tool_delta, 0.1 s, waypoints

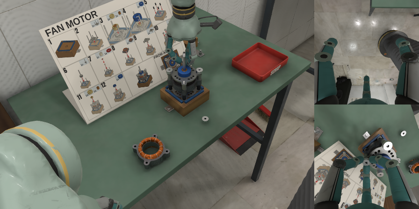R 41 549 707, 0 100 0, -53 0 -85, 15, tips 0 -16 146, 14 8 146, -12 7 146. L -127 445 125, 0 100 0, 35 0 94, 142, tips 0 82 147, 71 -41 147, -71 -41 147. Base. Camera 676, -5 72 69, 100 7 0

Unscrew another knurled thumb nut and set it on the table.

R500500498500500406485t500505498i494497497m508496496 L500499500500500500500 B500500500
